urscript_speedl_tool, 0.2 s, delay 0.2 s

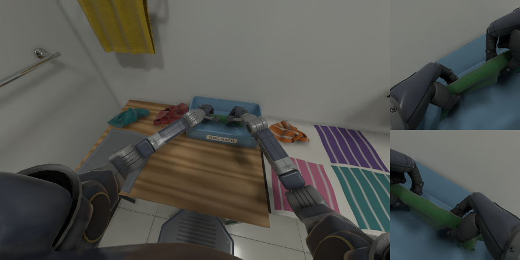R 215 567 533, -19 91 36, 10 -35 93, 17, tips 17 17 125, 26 53 127, 6 45 124, -10 43 56, -22 42 51. L 93 572 546, 32 91 27, -25 35 -90, 12, tips 15 -33 123, 23 -61 125, 6 -59 124, -10 -43 56, -22 -42 51. Base. Head 10 52. Camera 618, 0 79 61, 100 0 0

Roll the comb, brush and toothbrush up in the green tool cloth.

speedl(in_tool([-0.003, -0.001, 0.000, 0.01, 0.01, -0.01]), a=5) # right
rq_move(249) # right
set_thumb([0.000, 0.000, 0.000]) # right
set_index([0.000, 0.000, 0.000]) # right
set_middle([0.000, 0.000, 0.000]) # right
set_ring([0.000, 0.000, 0.000]) # right
set_little([0.000, 0.000, 0.000]) # right
speedl(in_tool([0.000, 0.000, 0.000, 0.00, 0.00, 0.00]), a=5) # left
rq_move(254) # left
set_thumb([0.000, 0.000, 0.000]) # left
set_index([0.000, 0.000, 0.000]) # left
set_middle([0.000, 0.000, 0.000]) # left
set_ring([0.000, 0.000, 0.000]) # left
set_little([0.000, 0.000, 0.000]) # left
set_base([0.000, 0.000, 0.00])
set_head([0.00, 0.00])
